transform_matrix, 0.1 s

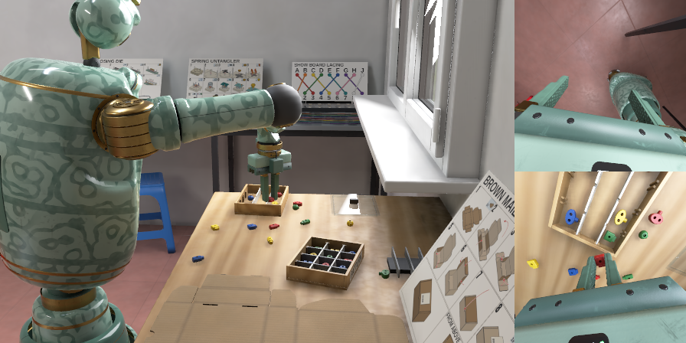R 542 -73 62, 0 0 -100, 100 -8 0, 17. L 347 403 131, 0 0 -100, 0 -100 0, 110. Base. Camera -311 -1260 574, 54 79 -29, 82 -57 -1
right matrix: 0.078 0.997 0.002 0.542 0.997 -0.078 -0.002 -0.073 -0.002 0.002 -1.000 0.062; gripper: 0.017
left matrix: 1.000 0.000 0.000 0.347 0.000 -1.000 -0.001 0.403 0.000 0.001 -1.000 0.131; gripper: 0.110
base: 0.000 0.000 0.000

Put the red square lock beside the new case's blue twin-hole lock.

right matrix: -0.260 0.966 -0.002 0.541 0.966 0.260 0.001 -0.031 0.001 -0.002 -1.000 0.062; gripper: 0.015
left matrix: 1.000 0.001 0.000 0.347 0.001 -1.000 0.000 0.403 0.000 0.000 -1.000 0.131
